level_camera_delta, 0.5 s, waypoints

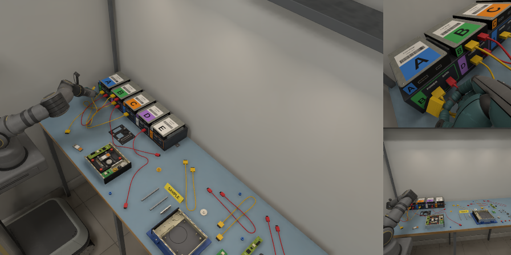R -451 1136 1339, -12 53 84, 90 42 -14, 0, tips 15 33 90, 16 45 92, 5 38 53. Base. Camera 1203, 7 72 70, 99 -10 0

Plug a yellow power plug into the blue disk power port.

R508488507488524555500t500506497i501494497m500500500 B500500500
